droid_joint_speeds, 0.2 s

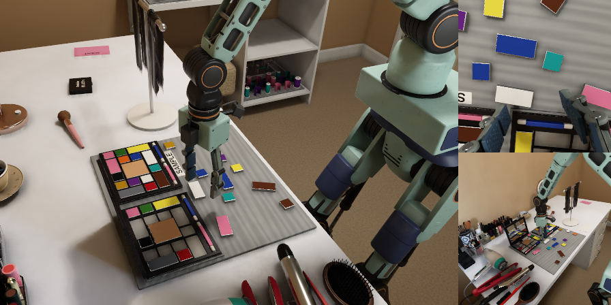R joints 13 47 8 100 -11 34 -19, 532 -61 68, 0 -1 -100, -36 93 0, 69. Torso joints 367. Base. Camera 832 635 732, -37 -70 -61, -90 43 5

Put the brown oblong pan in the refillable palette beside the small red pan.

[0.17, -0.36, 0.16, 0.87, -0.32, -0.48, -0.62, 0.50, 0.000, 0.000, 0.000, 0.00]
